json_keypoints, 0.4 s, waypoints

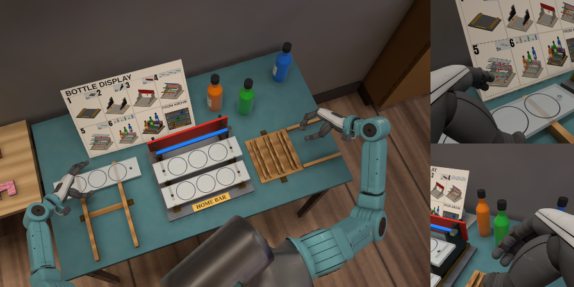R 424 -429 270, 1 64 -77, 100 -1 0, 21, tips 15 29 125, 21 64 125, 5 64 125. L 574 296 82, -7 -64 -77, -98 20 -8, 92, tips 19 -23 124, 24 -129 111, 4 -131 118. Base. Camera 32 51 1493, 35 -15 -93, -37 -93 1
{"right": {"points": [422.9, -506.0, 361.7, 403.8, -428.5, 269.9, 444.4, -429.0, 269.9], "thumb": [15.1, 28.7, 124.7], "index": [21.1, 64.2, 125.4], "middle": [4.6, 64.4, 125.4]}, "left": {"points": [581.8, 372.4, 174.4, 519.4, 307.0, 77.8, 628.5, 284.9, 86.8], "thumb": [18.7, -23.4, 124.0], "index": [23.9, -129.0, 111.1], "middle": [4.0, -131.3, 118.1]}, "base": [0.0, 0.0, 0.000]}

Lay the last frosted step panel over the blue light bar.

{"right": {"points": [422.8, -506.0, 361.7, 404.0, -428.4, 269.8, 444.1, -429.0, 269.9], "thumb": [15.3, 28.7, 124.8], "index": [21.6, 64.3, 124.8], "middle": [4.7, 63.6, 124.6]}, "left": {"points": [579.7, 354.2, 121.8, 517.4, 289.0, 25.1, 626.3, 267.0, 34.0], "thumb": [18.8, -23.6, 124.0], "middle": [4.0, -131.8, 118.1]}}
